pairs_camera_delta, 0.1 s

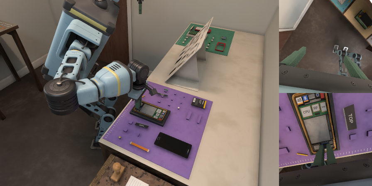R -5 57 899, 0 73 68, -45 61 -65, 9. L 5 -630 1393, 0 74 68, 1 68 -74, 110. Base. Camera 689, 0 -74 -68

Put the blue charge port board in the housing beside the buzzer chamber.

R: position x=+0 y=+4 z=+3 rotation rx=+0.0 ry=+0.1 rz=+0.1 grip=-1 | L: position x=+0 y=+0 z=+0 | base forward=+0 left=+0 turn_left=+0.0
